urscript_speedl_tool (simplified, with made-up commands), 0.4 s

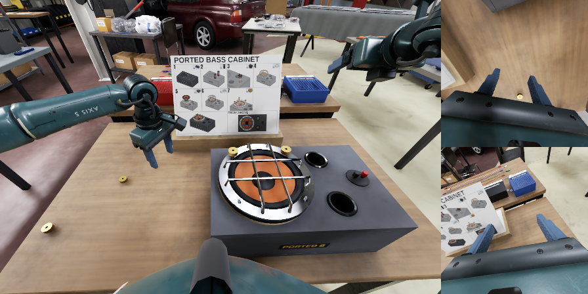R 328 160 454, 9 56 82, 99 2 -13, 90. L -176 388 379, 1 100 -1, -46 0 -89, 60. Base. Head -2 43. Camera 536, 0 68 74, 100 0 0

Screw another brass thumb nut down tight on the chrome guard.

right: speedl(in_tool([0.000, 0.000, 0.000, 0.00, 0.00, 0.00]), a=5)
right: rq_move(46)
left: speedl(in_tool([-0.149, 0.048, 0.067, 0.01, 0.01, -0.68]), a=5)
left: rq_move(116)
set_base([0.000, 0.000, 0.000])
set_head([0.00, 0.00])
